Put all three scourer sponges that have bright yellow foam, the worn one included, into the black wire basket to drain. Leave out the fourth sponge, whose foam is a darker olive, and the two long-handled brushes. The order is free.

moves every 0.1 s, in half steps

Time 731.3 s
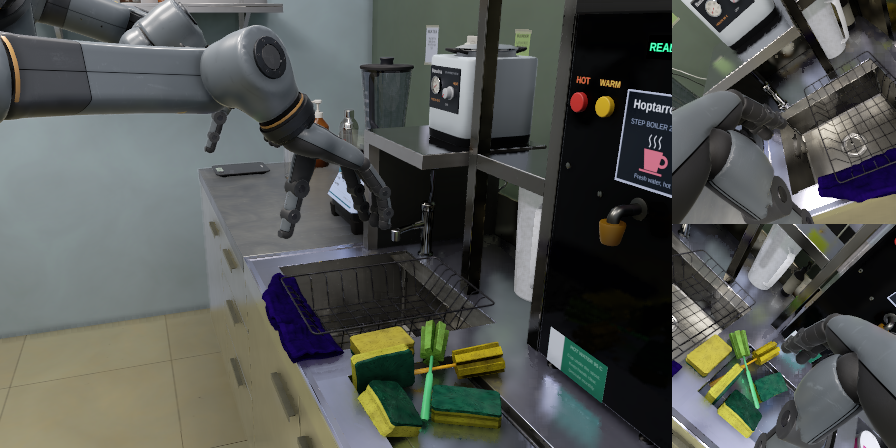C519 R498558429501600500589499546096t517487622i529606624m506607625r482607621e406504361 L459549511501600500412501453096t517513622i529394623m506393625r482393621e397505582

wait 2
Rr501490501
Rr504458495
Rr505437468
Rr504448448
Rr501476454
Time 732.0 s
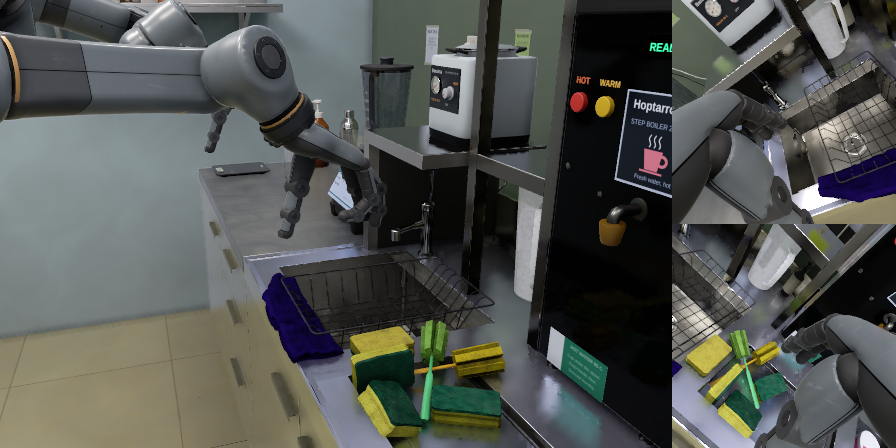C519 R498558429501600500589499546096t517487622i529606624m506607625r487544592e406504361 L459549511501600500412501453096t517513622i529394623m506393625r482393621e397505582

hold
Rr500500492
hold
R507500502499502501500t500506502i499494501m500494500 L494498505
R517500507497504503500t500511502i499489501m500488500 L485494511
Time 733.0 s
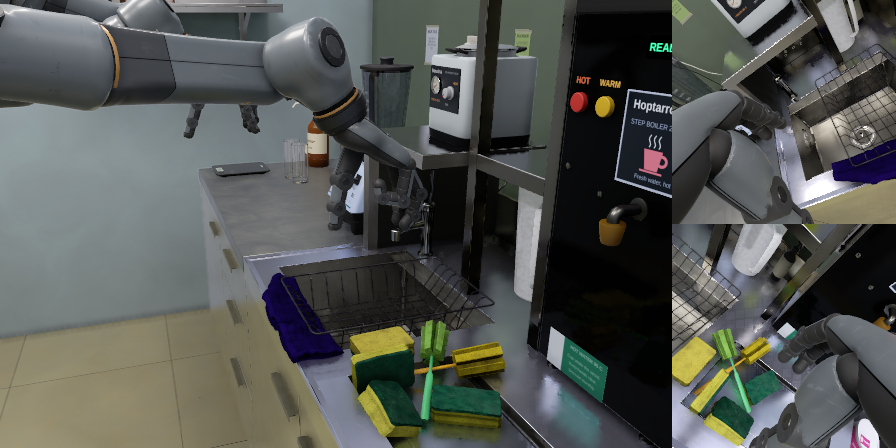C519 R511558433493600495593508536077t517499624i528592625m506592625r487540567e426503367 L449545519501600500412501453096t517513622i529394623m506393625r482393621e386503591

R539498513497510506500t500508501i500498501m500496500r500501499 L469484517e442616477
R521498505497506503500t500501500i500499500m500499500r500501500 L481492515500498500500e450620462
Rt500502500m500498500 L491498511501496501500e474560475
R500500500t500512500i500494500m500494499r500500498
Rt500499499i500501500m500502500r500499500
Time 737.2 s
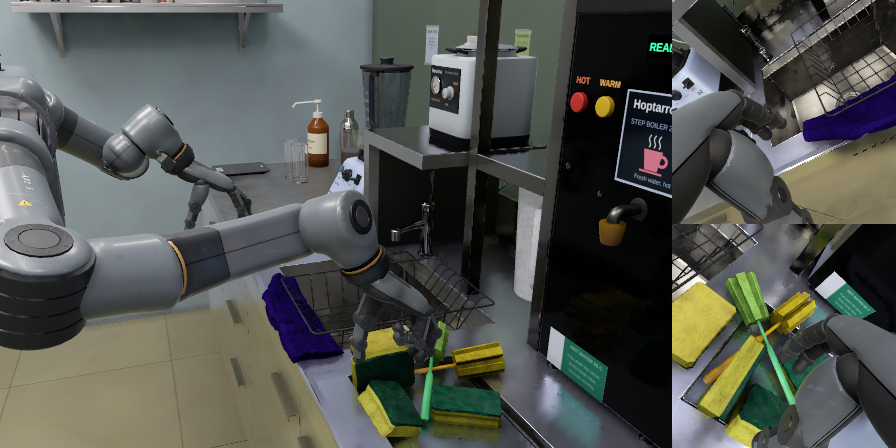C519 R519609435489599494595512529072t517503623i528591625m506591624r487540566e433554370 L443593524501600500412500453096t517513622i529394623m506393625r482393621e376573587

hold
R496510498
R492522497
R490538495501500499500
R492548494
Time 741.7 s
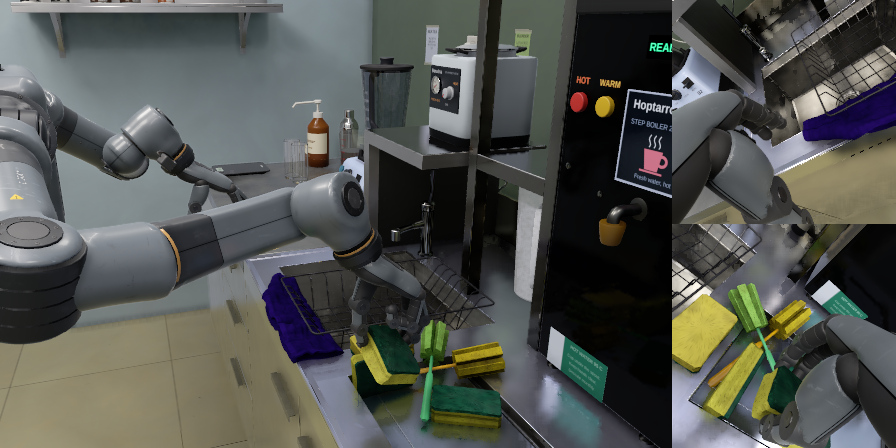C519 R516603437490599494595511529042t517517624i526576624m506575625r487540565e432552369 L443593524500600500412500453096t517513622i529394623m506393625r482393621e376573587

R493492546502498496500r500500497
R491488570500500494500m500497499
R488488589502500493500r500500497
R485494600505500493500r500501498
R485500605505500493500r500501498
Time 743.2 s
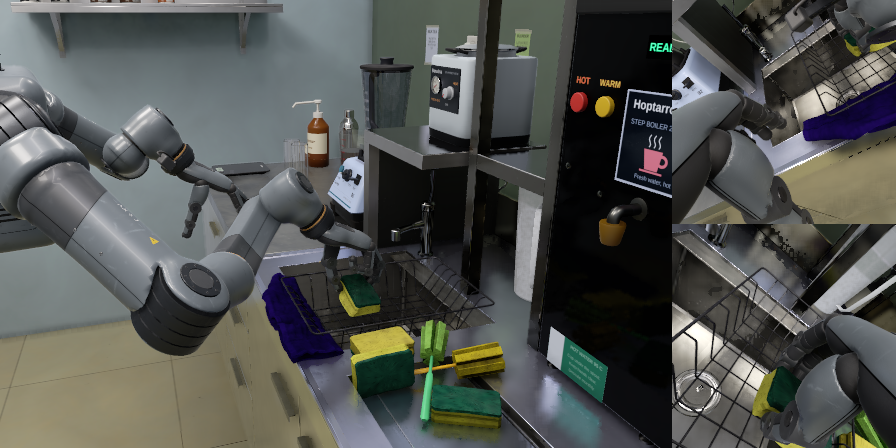C519 R508613504509600502595491530038t517520623i526575624m506574624r487542560e453579409 L443593524500600500412501453096t517513622i529394623m506393625r482393621e376573587

R497564500e485516498
R499546499501500499500e490508498
R499536499e493508501
R500522500
R500510500
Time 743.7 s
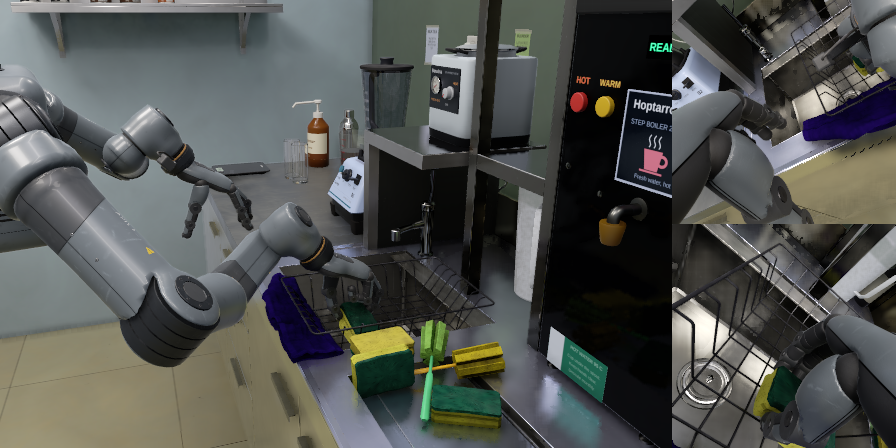C519 R508628505510599503595489531038t517520623i526575624m506574624r487542560e450582409 L443593524500600500412500453096t517513622i529394623m506393625r482393621e376573587

hold
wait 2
Rt500503500m500499500
Rt500497500i500504500m500504500r500499503
Rt500490500i501510500m500510500r500499505
Rt500488500i501511500m500511500r500500506
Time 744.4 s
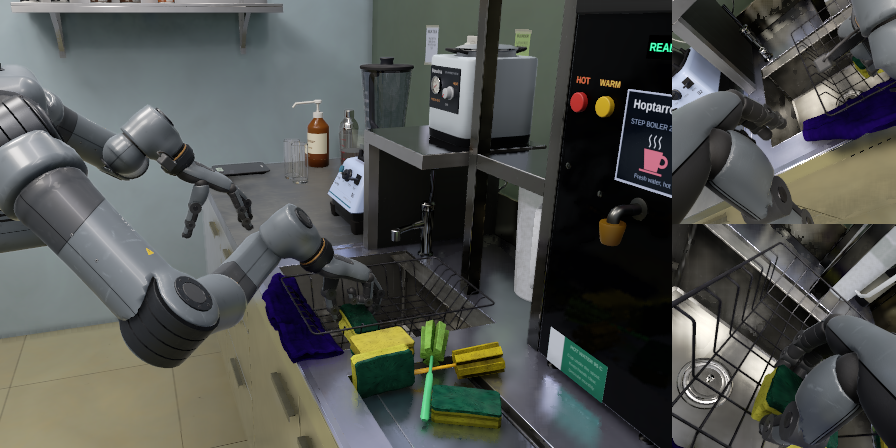C519 R508628505510599503594489531047t517516623i526579625m506579624r487541562e450583409 L443593524500600500412500453096t517513622i529394623m506393625r482393621e376573587

Rt500490500m500509500r500500504
Rt500495500m500504500
Rm500501500
hold
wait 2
R500486500
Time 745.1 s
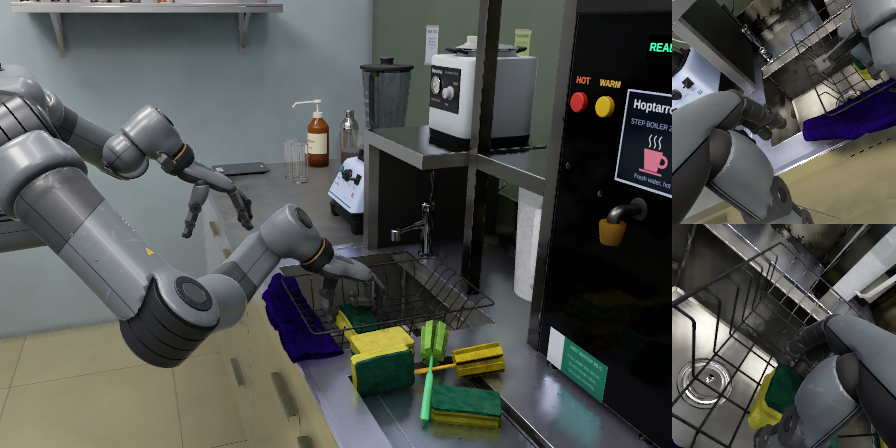C519 R508628505510599503594489531064t516506623i527586624m506587624r487541566e450583409 L443593524500600500412500453096t517513622i529394623m506393625r482393621e376573587

R500472500t500498500i500502500m500502500
R500460500t500493500i501508500m500507500
R500454497t500487500i501513500m500513500
R502444493499500501500t501486499i501515499m500516500
R502440485498500504500t501487498i501512499m500513500
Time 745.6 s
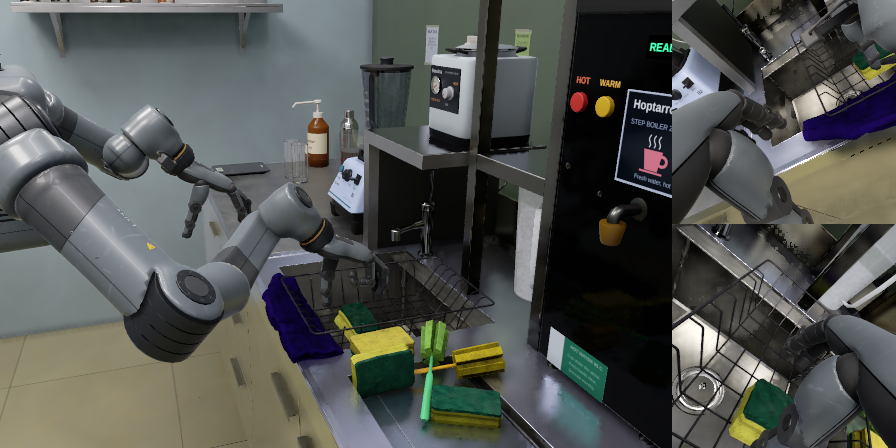C519 R508617504510599503595490531089t517495623i528599624m506600625r487541566e452580408 L443593524500600500412500453096t517513622i529394623m506393625r482393621e376573587

R506436465498498504500e513466469
R507438445497498506500t500496499
R510456424498498507500
R510478410498498507500
R512496406497498506500
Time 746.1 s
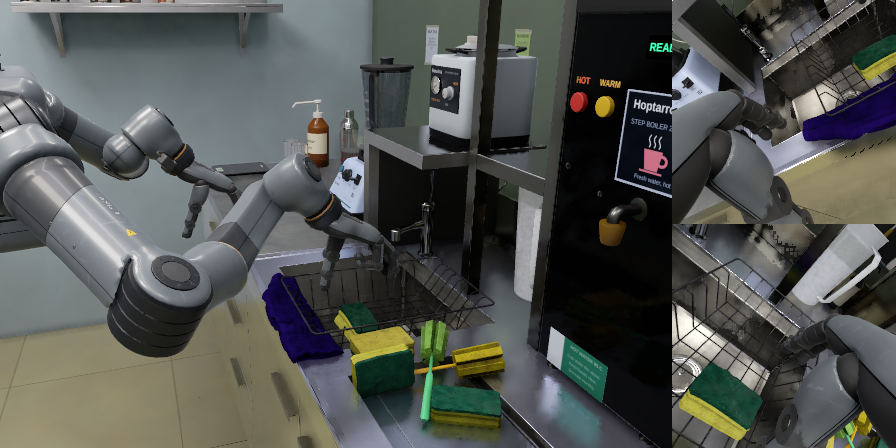C519 R510604487505600502594495533096t517487622i529606623m506607625r487541566e451570394 L443593524500600500412500453096t517513622i529394623m506393625r482393621e376573587

R512502406497498506500
R510504413
R510504421498500504500e469454445
R506504444
R505502463500500503500
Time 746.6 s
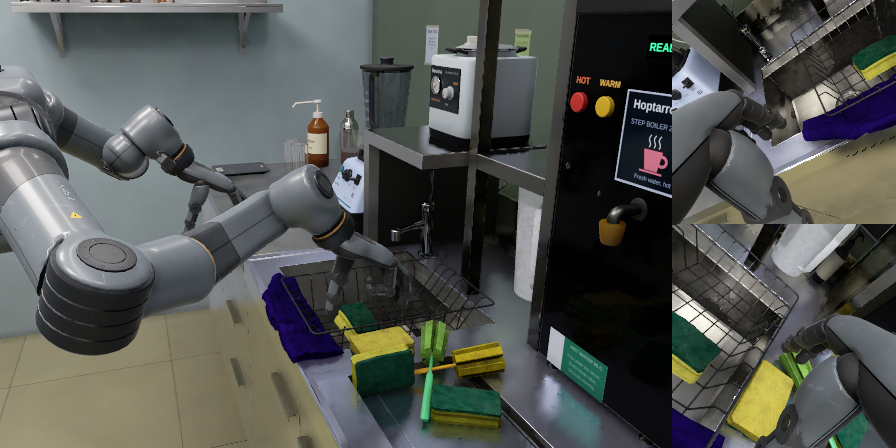C519 R512605465501600500594499534096t517487622i529606623m506607625r487541566e442559378 L443593524500600500412500453096t517513622i529394623m506393625r482393621e376573587

R504502483
hold
R500500500
hold
hold
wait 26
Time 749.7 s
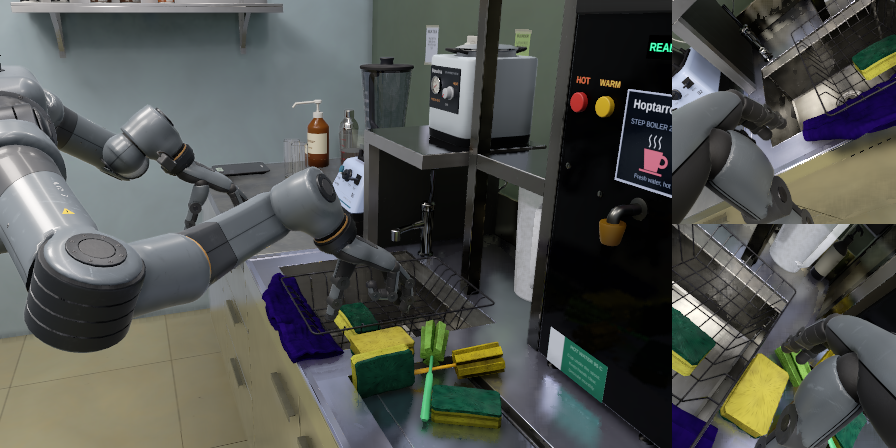C519 R512605463500600500594500534096t517487622i529606623m506607625r487541566e441558377 L443593524500600500412500453096t517513622i529394623m506393625r482393621e376573587

R500512500
R499526499
R497540500
R497548500500498500500
R497544500
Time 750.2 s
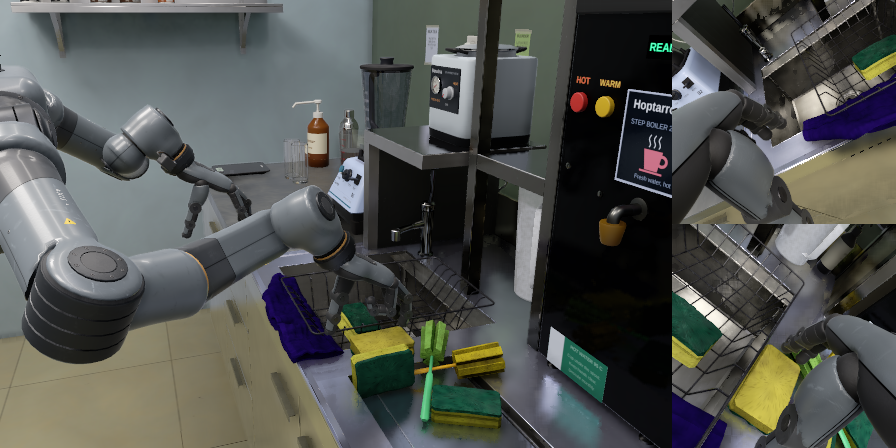C519 R512613463500600500594500535096t517487622i529606623m506607625r487541566e440562378 L443593524500600500412500453096t517513622i529394623m506393625r482393621e376573587

R497536497
R489520491
R480508483
R476500479
R477496480
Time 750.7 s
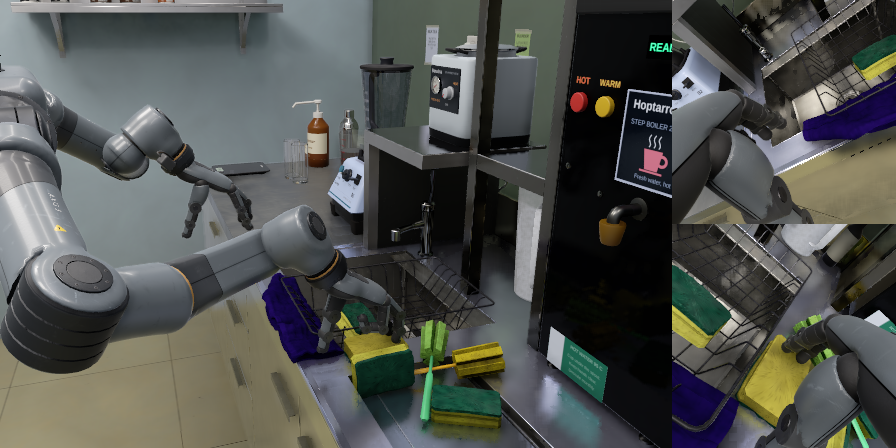C519 R508618460500600500594499535096t517487622i529606623m506608624r487541566e436562375 L443593524500600500412500453096t517513622i529394623m506393625r482393621e376573587

R485486487503504500500
R497474497504506499500
R517474507504506499500
R531484513506508497500
R533492516506508497500
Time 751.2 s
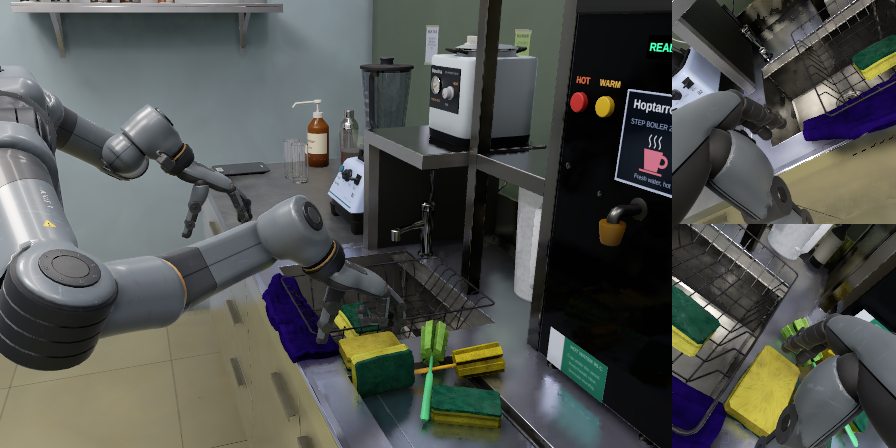C519 R510613460502600504595497530096t517487622i529606623m506607625r487541566e435562374 L443593524500600500412501453096t517513622i529394623m506393625r482393621e376573587

R528498513504504499500
R517498507503502500500
hold
hold
hold
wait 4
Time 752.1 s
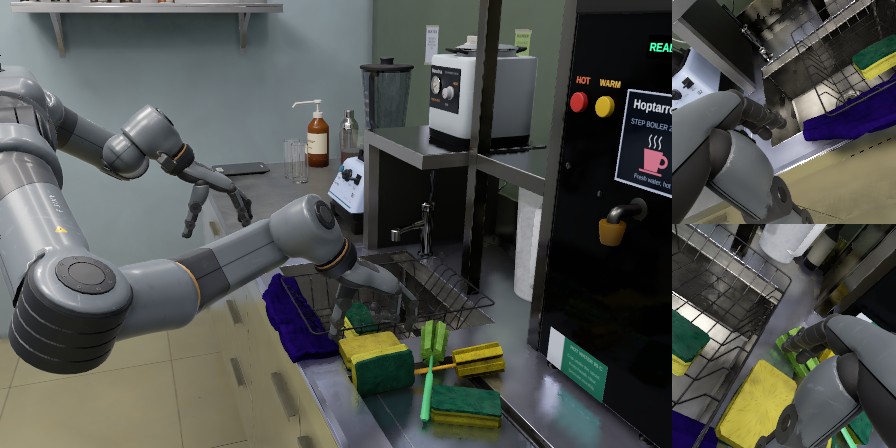C519 R514613461502600506596496528096t517487622i529606623m506607625r487541566e437564376 L443593524500600500412500453096t517513622i529394623m506393625r482393621e376573587

hold
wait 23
R499508501500504500500
R499516501500506497500e498508504
R500528500500506497500
R500536500500504500500
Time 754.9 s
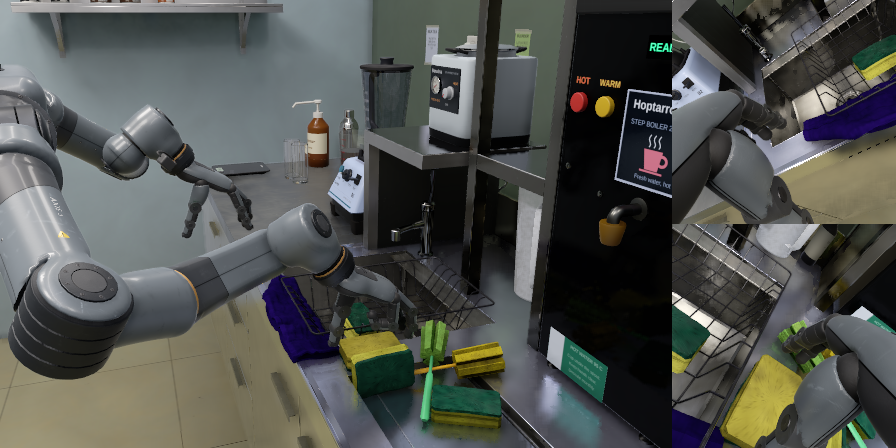C519 R514617462504600506597495524096t517487622i529606623m506607625r487541566e437565377 L443593524500600500412501453096t517513622i529394623m506393625r482393621e376572587

R500532503
R500524503
hold
hold
R500500500
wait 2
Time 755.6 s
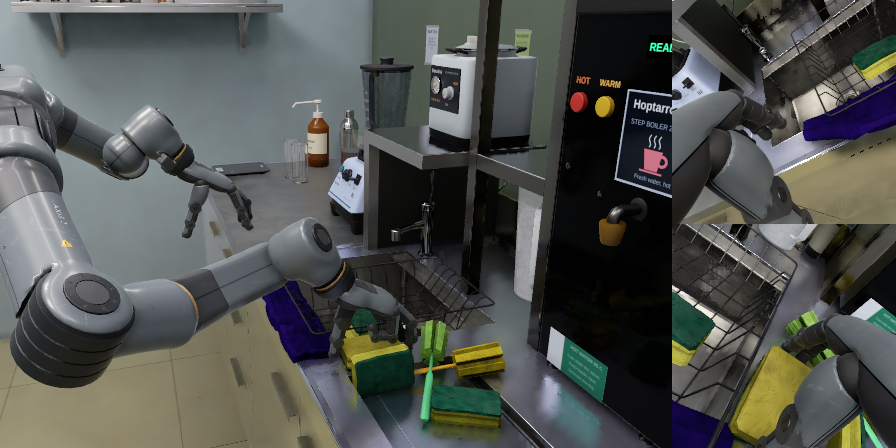C519 R514622462503600506597495524096t517487622i529606623m506607625r487541566e436569379 L443593524500600500412500453096t517513622i529394623m506393625r482393621e376573587

Rt500505501i500496501m500499500
Rt500511502i499491501m500493500
Ri499492501m500489500
Ri499494500m500495500
Rm500495500
Rt500505501m500499500
Rt500507501i500496501m500497500r500500497
Rt500507501
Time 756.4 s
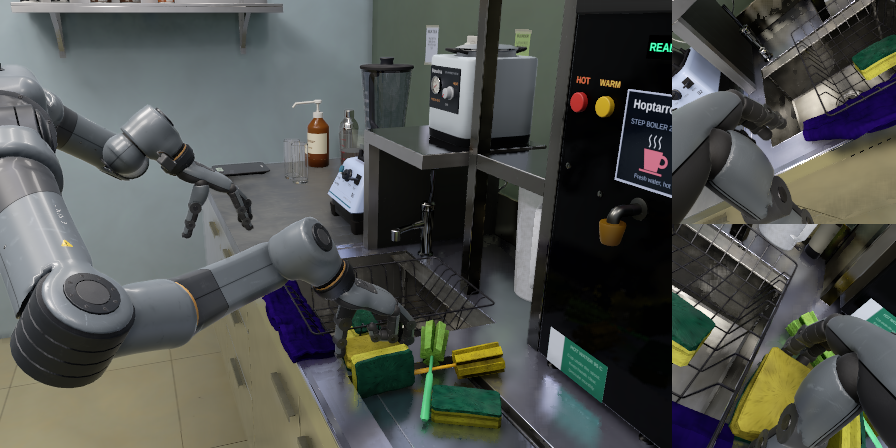C519 R514621462503600506597495524083t517498624i528597624m506598624r487541566e436569379 L443593524500600500412500453096t517513622i529394623m506393625r482393621e376573587

Rr500500497
Rm500498500r500500497
Rt500505500
Rr500501497
R500494500i500497500m500498500
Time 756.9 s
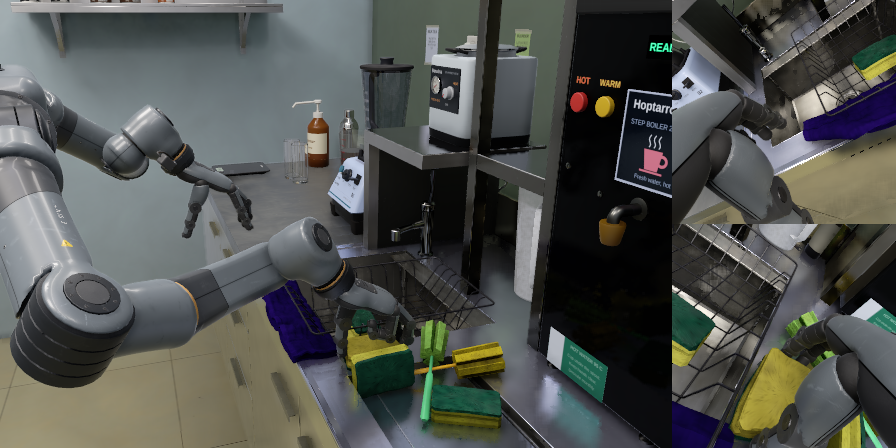C519 R514621462503600506597495524079t517501624i528595625m506597624r487541560e436569379 L443593524500600500412500453096t517513622i529394623m506393625r482393621e376573587

R500482500t500503500
R500468500t500502500r500500501
R500456500
R501446504r500499503
R502442511t500502500
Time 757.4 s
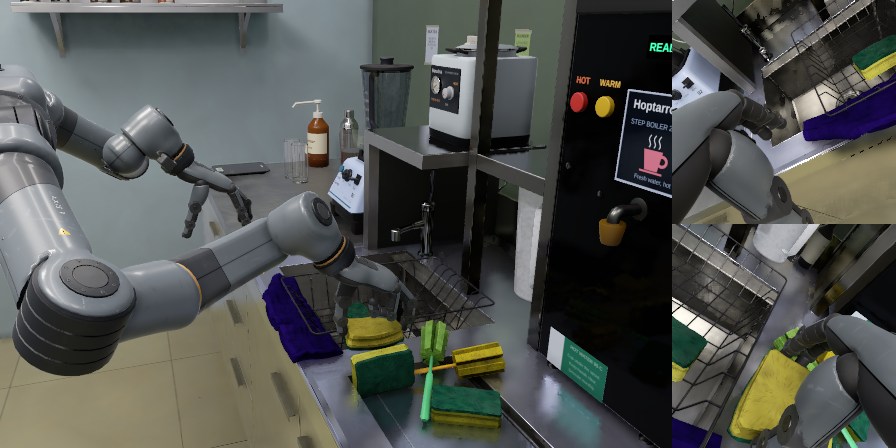C519 R514612462503600507597495524079t517500623i528594625m506597624r487541561e438565377 L443593524500600500412500453096t517513622i529394623m506393625r482393621e376573587

R502452514r500499503
R502468511
R501482507
Rr500500501
Rr500500501
hold
Rr500500501
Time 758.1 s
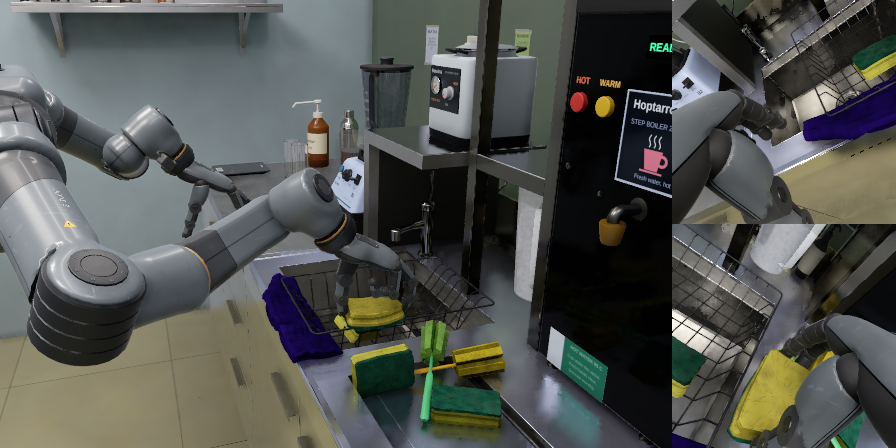C519 R514604465503600507597495524080t517499623i528594625m506597624r487540565e440563378 L443593524500600500412500453096t517513622i529394623m506393625r482393621e376573587

R502500511t500502500i500499500
R506500524t500501500m500498500r500500501
R512496549m500497500r500500501
R516496572t500501501i500499500r500500501
R520494590m500497500
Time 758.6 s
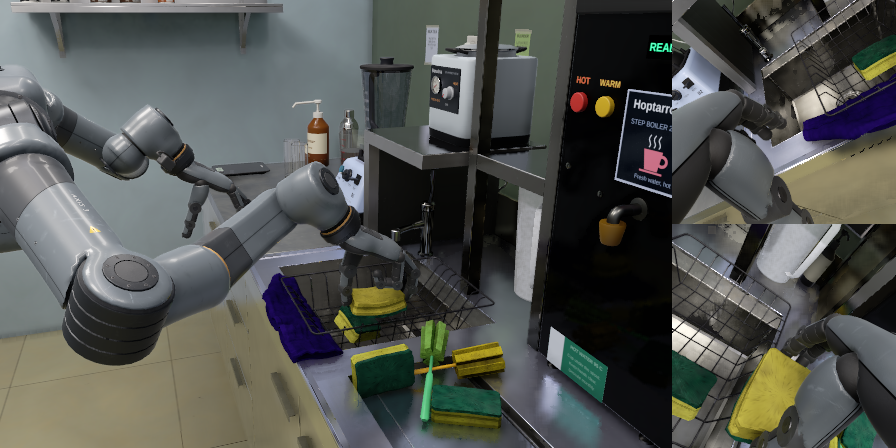C519 R517604475503600507597495523081t517498623i528594625m506596624r487540566e447567387 L443593524500600500412501453096t517513622i529394623m506393625r482393621e376573587

R522494599
R522492602t500504500m500497500e549516590
R522494602i500498500m500498500e545508591
R522496602t500507501i500496500m500497500r500500498
R522500602i500495500m500497500r500500497
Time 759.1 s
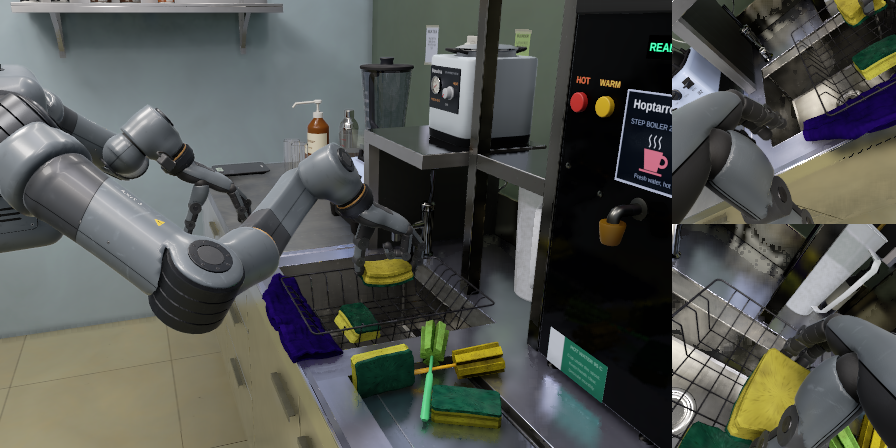C519 R523603500503600506597496523080t516498623i528594624m506595624r487540566e460572412 L443593524500600500412501453096t517513622i529394623m506393625r482393621e376573587

R518518589t500505501
R515540570t501503500i500498500r500500498
R509562543t500502500
R505578520
R500578503t500502500r500500501
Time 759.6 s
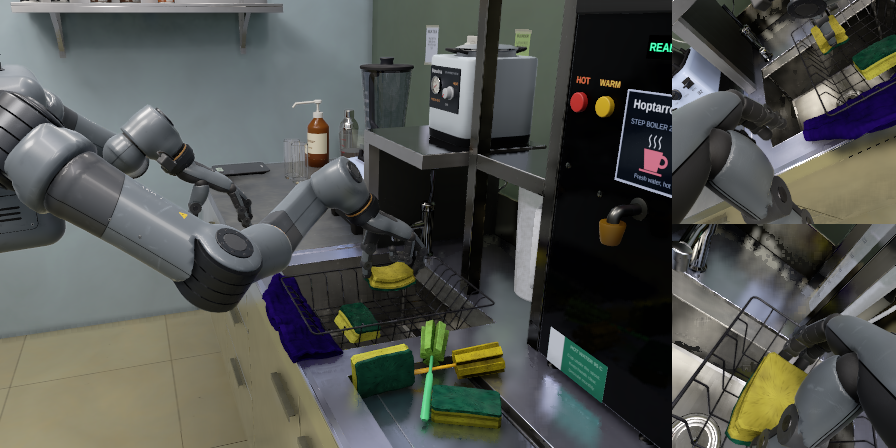C519 R527615519503600506597496523077t517500624i528592624m506593624r487540563e461575429 L443593524500600500412501453096t517513622i529394623m506393625r482393621e376573587

R500564497
R499548499e493510498
R500534497r500500501
R501518499r500500501
hold
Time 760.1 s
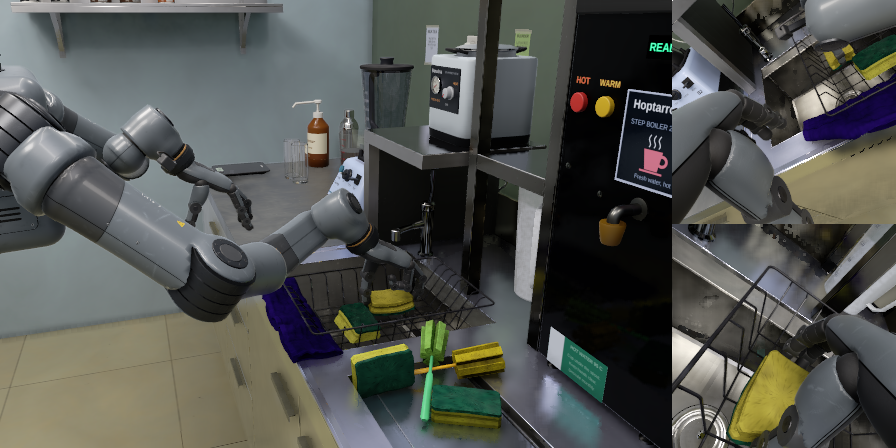C519 R527627519503600507597495523078t516499623i528592624m506593624r487540565e459579429 L443593524500600500412500453096t517513622i529394623m506393625r482393621e376573587

Rr500500501
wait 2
Rt500501501i500500501m500500501
Rt500496500i500505501m500506500r500500501
Rt501492499i501511500m500510500
Rt501493499i501507500m500510500r500500501
Rt501494499i500505499
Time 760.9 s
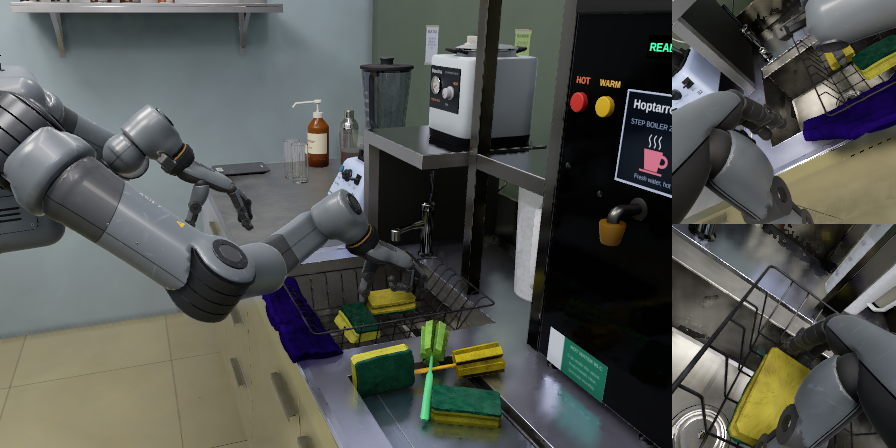C519 R527627519503600507597495523095t517491623i529602625m506603625r487540566e459579429 L443593524500600500412500453096t517513622i529394623m506393625r482393621e376573587

Rt500497500i500502500
hold
hold
hold
Rt500501500
hold
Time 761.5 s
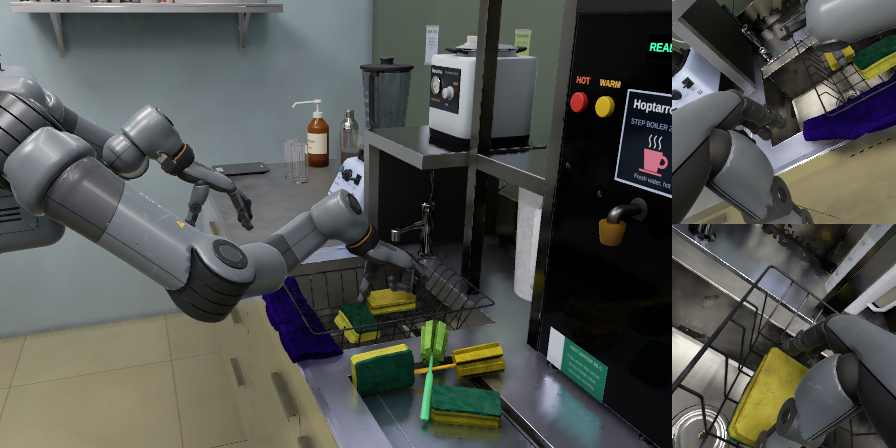C519 R527627519503600507597495523096t517488622i529602625m506605625r487540566e459579429 L443593524500600500412500453096t517513622i529394623m506393625r482393621e376573587

hold
R500486500 Lt500497501i500503501m500504500r500504500
R500470500t500505502i500498500m500498500 Lt500491502i499509501m500509500r501509500
R501458499t500510502i499493500m500493500 L506498492501504499500t500489501i499511501m500512500r501512500
R503456497499498499500t500513501i499490500m500489500 L515496484504510496500t500489501i499512500m500512500r501512500
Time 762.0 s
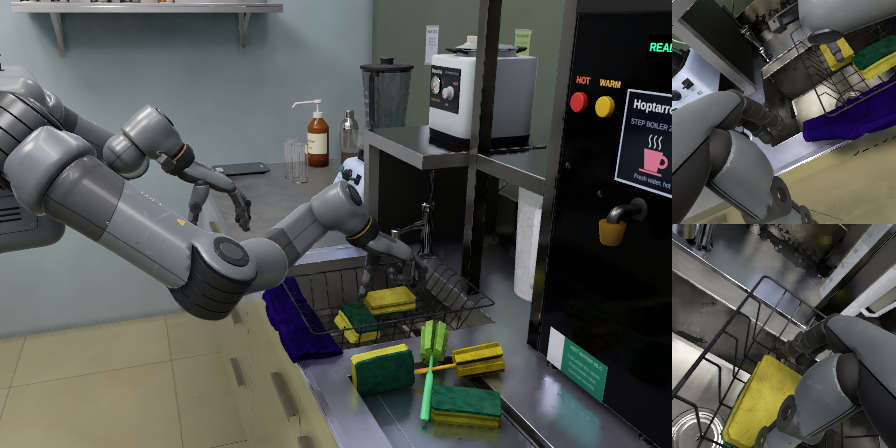C519 R527623519503600507597495523094t517491623i528600625m506604625r487540566e460577429 L443593524501600500412501453090t517507624i528401625m506399625r483400621e377573587

R503454494499492499500i499492499m500489500 L527492470509518495500t500489500i499511500m500512500r501512500
R502454490499484499500i500499499m500496500 L539490459510524493500t500489500i499512500m500512500r501512500
R507444483496476496500i500498500m500496500 L545488451512528492500t500490500i500505500m500505500r500505500
R510432475493470495500t499494499i500499500m500499500 L548486446512530492500t500496500i500504500m500505500r500505500
R513430467493466495500t499498500i500495500m500494499r500500498e518454454 L550486444513532491500t500497500i500502500e552472477
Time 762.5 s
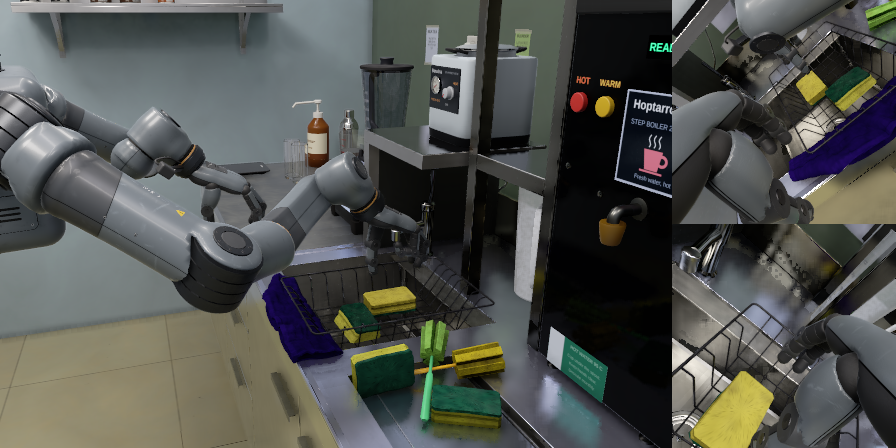C519 R529607515505600504591493540073t517502624i528591625m506592625r487540566e463571422 L454590512508599510403510476058t517490624i527416625m506415625r484416621e389569581

R515434460496464496500t500499500i500501500m500500499r500500501 L549486447513532491500t500495500i500504500e549468480
R518442451496464496500t500506500i500501500m500499500r500500499 L549486447513532491500t499500500i500501500
R521450446494464497500i500501500r500500497 L549486447513532491500t500496500i500503500m500502500
R524456438493466495500t500504500i500499500r500500497 L549486447513532491500t500501500i500499500m500501500
R528460432495466494500t500503500m500499500r500500497 L549488447513532491500
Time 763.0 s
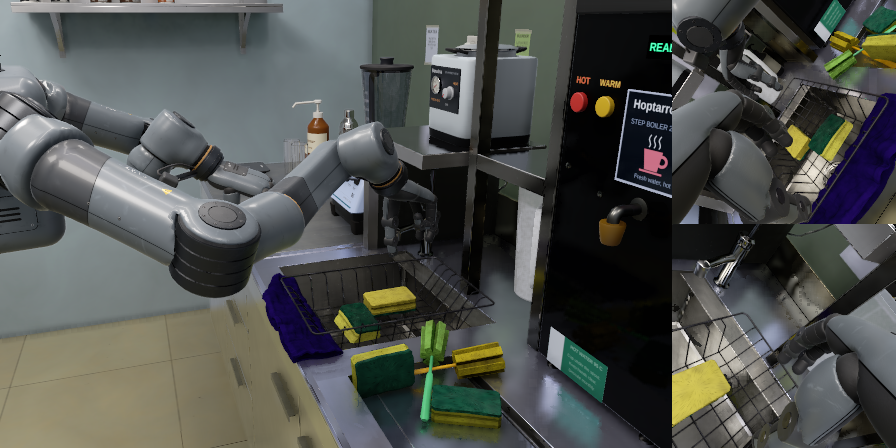C519 R534591501509600501572492569069t517505624i528590625m506590625r487540564e464559408 L468586497521596519402519508051t517487624i527419625m506418625r484418621e402561574

R529468425496464496500t500497499i500501500r500500503 L549488447513532491500
R531472421494464497500t500501500i500499500m500497500r500500502 L549486447513532491500e534468472
R531472421493464495500t500498500i500500499m500501500r500500503 L549486447512532492500e531466475
R529472422495464494500t500499500m500501500 L549488447512534492500
R529472425495466494500i500501500 L549488447513532491500
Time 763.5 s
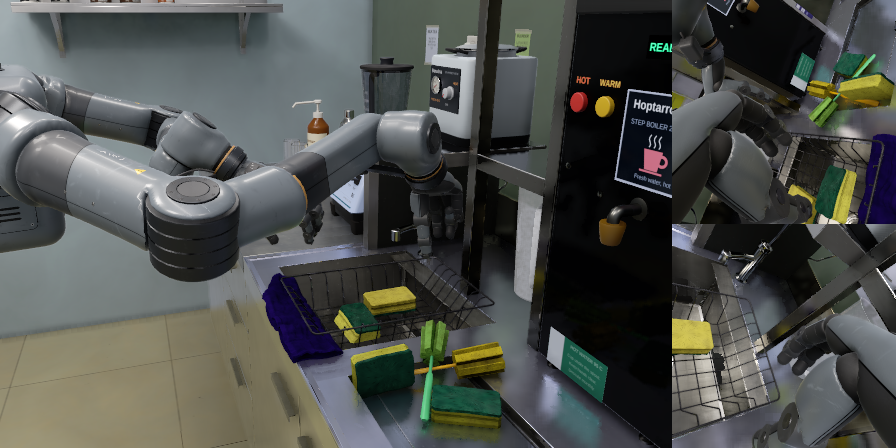C519 R542583480514599500545494589069t517504624i527589624m506590625r487540566e462549397 L482583483534591523411523540053t517488624i527418625m506418625r484418621e411553566

R531470424493466495500r500500501 L549486450513532491500
R529470422493464495500 L549486450510532491500
R529472422495464494500 L551486449510532491500e523468469
R526474428495466494500 L549488447513532491500e523468463
R523476436493470495500 L549488450513532491500e519474464
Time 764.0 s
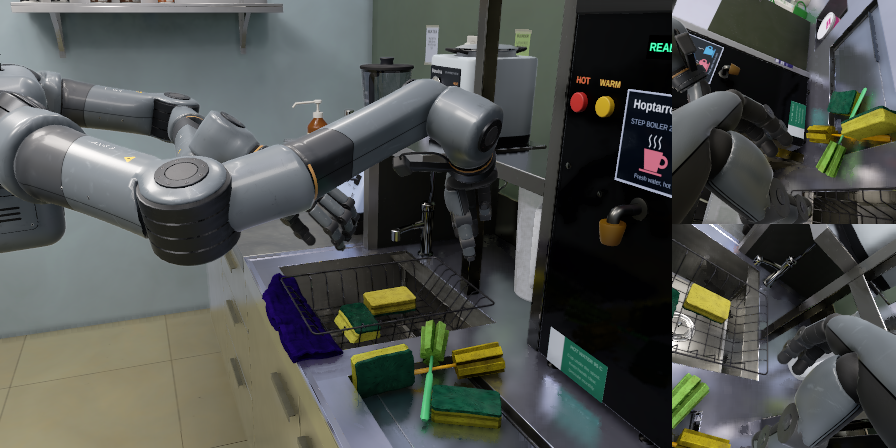C519 R550575459519598500513497599070t517504624i528590625m506590625r487540567e462544396 L497579468549585522429523567054t517488624i527418625m506418625r484418621e418545556

R519480453494478497500 L549486450513534491500e519476458
R513490472496486498500 L549486450512532492500e516470458
R506496486 L551486449512532492500
L549488450513532491500
L546488453510532491500
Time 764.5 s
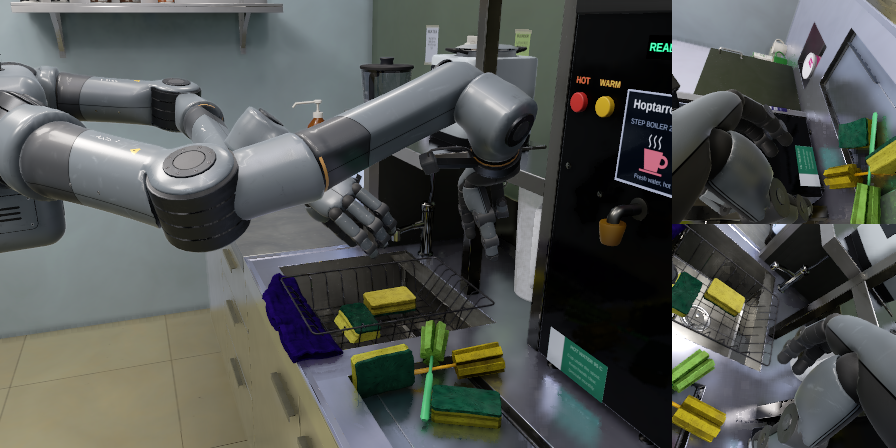C519 R553573451521598500501500600070t517504624i528590625m506590625r487540567e464542398 L511575454561578517455516588054t517488624i527418625m506418625r484418621e423537543

R500498500500500500500 L543488458509528492500
L533492470509520495500e506468456
R499500501e497498497 L519494483504512496500e503472473
Re497494497 L509496492501506499500
hold
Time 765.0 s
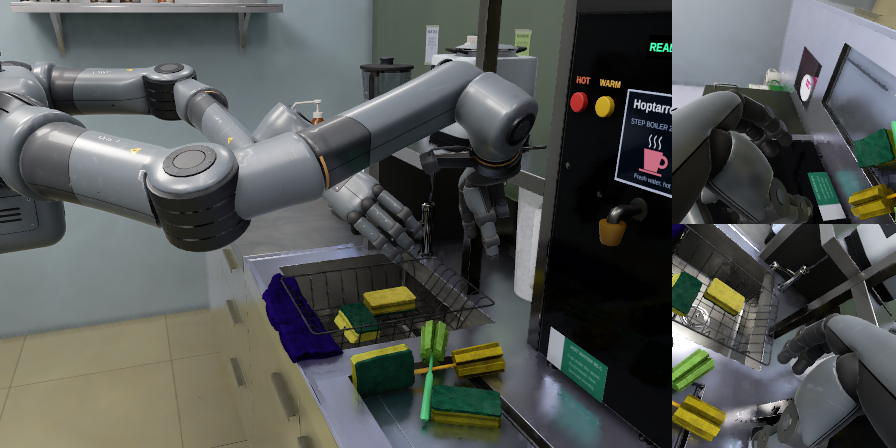C519 R553572451521598500501500600070t517504624i528590625m506590625r487540567e464542398 L518573446567574511471512595054t517488624i527418625m506418625r484418621e424530533

R499502501
L500500500
hold
R500506500e499506499 L500506500e500508500
R499518501e499520499 L499518501e500520503
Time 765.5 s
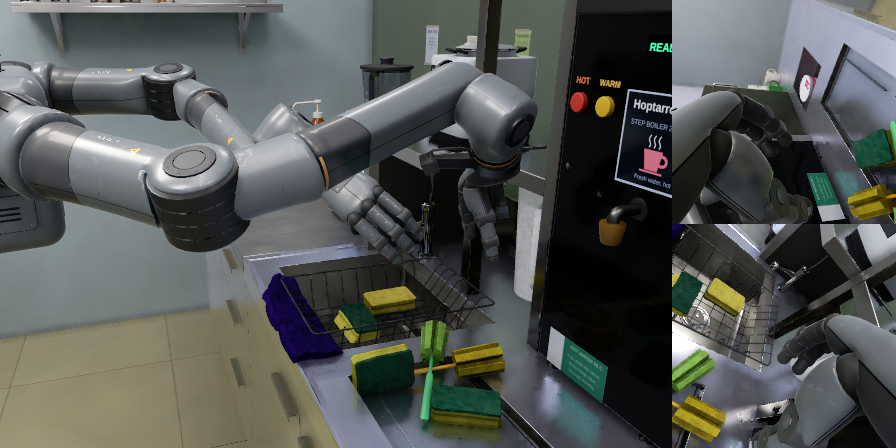C519 R553573451521598500501500600070t517504624i528590625m506590625r487540567e464542398 L518574446566574511471512595054t517488624i527418625m506418625r484418621e424531533

R500532500e499534499 L500532500e500534503
R500542500e500544500 L500542500e500544500
R500552500e499550499 L500552500e500552500
R499558501e499552499 L500558500e500556500
R499556501e499550499 L500556500e500552500
